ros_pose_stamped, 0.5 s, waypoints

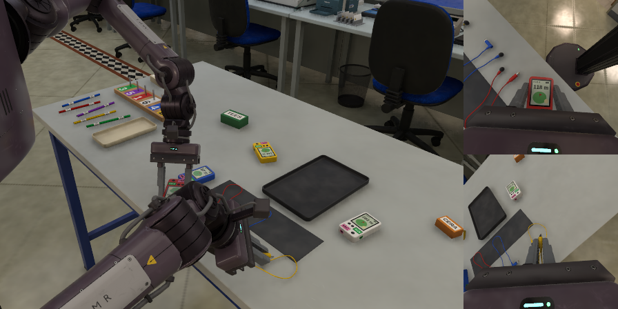R 521 84 86, 52 37 -77, 23 -93 -29, 8. L 302 298 42, 2 -51 -86, -100 -4 0, 49. Camera 530 -456 636, -10 84 -53, 99 12 0
right_pose: {position: {x: 0.5208, y: 0.0837, z: 0.0858}, orientation: {x: -0.938, y: -0.067, z: -0.291, w: 0.178}}
right_gripper: {position: 0.0076}
left_pose: {position: {x: 0.3019, y: 0.2982, z: 0.0422}, orientation: {x: 0.696, y: -0.668, z: 0.189, w: 0.185}}
left_gripper: {position: 0.0493}

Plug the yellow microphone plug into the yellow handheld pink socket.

right_pose: {position: {x: 0.5209, y: 0.0836, z: 0.0851}, orientation: {x: -0.938, y: -0.067, z: -0.290, w: 0.178}}
right_gripper: {position: 0.0003}
left_pose: {position: {x: 0.2936, y: 0.3023, z: 0.0164}, orientation: {x: 0.683, y: -0.682, z: 0.186, w: 0.183}}
left_gripper: {position: 0.0703}
